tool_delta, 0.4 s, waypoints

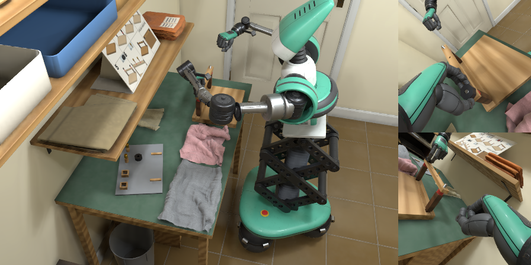R 132 1123 1913, -40 86 -32, -68 -51 -53, 0, tips 35 65 102, 20 42 64, 5 40 64, -10 38 59, -22 37 55. L 2 1112 1513, 0 100 1, -42 1 -91, 28, tips 16 -24 125, 23 -68 126, 6 -67 125, -10 -43 56, -22 -41 51. Base. Camera 1286, 0 67 74, 100 0 0

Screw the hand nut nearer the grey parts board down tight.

R500500500t500500501i500500500m500500500r500499500l500500500 L500499499500500500487t500501500i500499500m500499500r500501500l501501501 B500500500
